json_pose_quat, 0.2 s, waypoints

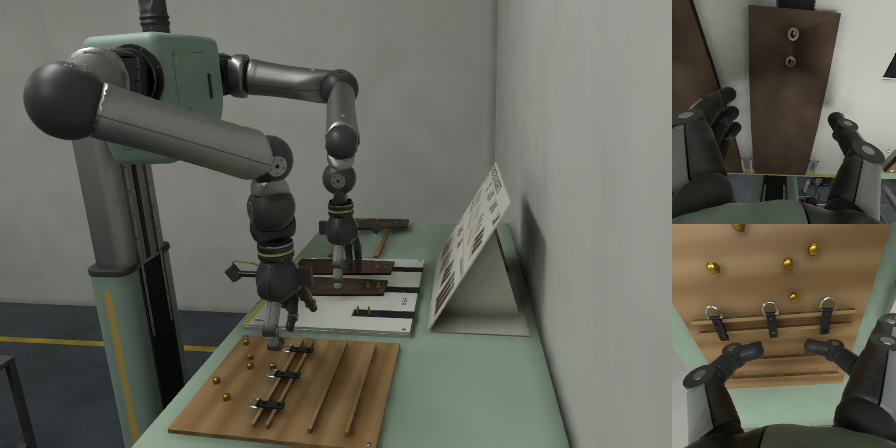R 431 -387 71, 0 0 -100, 1 100 0, 43, tips 0 -31 129, 23 101 131, 0 29 131, -23 102 129. L 457 -13 39, -1 -1 -100, -2 -100 1, 106, tips 0 63 145, 23 -61 146, 0 -61 146, -23 -61 146. Base. Camera 718 -1165 505, -22 94 -28, 98 21 -6
{"right": {"position": [0.431, -0.387, 0.071], "rotation": [0.002, 0.005, 1.000, 0.002], "gripper": 0.043, "thumb": [0.000, -0.031, 0.129], "index": [0.023, 0.101, 0.131], "middle": [0.000, 0.029, 0.131], "ring": [-0.023, 0.102, 0.129]}, "left": {"position": [0.457, -0.013, 0.039], "rotation": [0.004, 1.000, -0.008, -0.006], "gripper": 0.106, "thumb": [0.000, 0.063, 0.145], "index": [0.023, -0.061, 0.146], "middle": [0.000, -0.061, 0.146], "ring": [-0.023, -0.061, 0.146]}, "base": [0.000, 0.000, 0.000]}

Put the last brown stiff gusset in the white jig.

{"right": {"position": [0.431, -0.386, 0.071], "rotation": [0.002, 0.005, 1.000, 0.001], "gripper": 0.042, "index": [0.023, 0.103, 0.128], "ring": [-0.023, 0.103, 0.130]}, "left": {"position": [0.457, 0.017, 0.054], "index": [0.023, -0.062, 0.147], "middle": [0.000, -0.062, 0.147]}}
